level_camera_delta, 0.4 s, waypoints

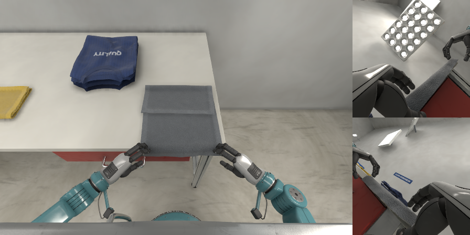R 155 568 215, -57 60 56, -43 -80 42, 49, tips 15 15 124, 21 79 125, 4 79 125. L -116 567 216, 57 61 55, -44 80 -42, 50, tips 15 -14 124, 21 -79 125, 4 -80 125. Base. Head 0 56. Camera 1361, 0 83 56, 100 0 0

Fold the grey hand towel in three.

R499504505505491506501t500500500m500500500 L507507505505510494504t500503500i500496500m500496500
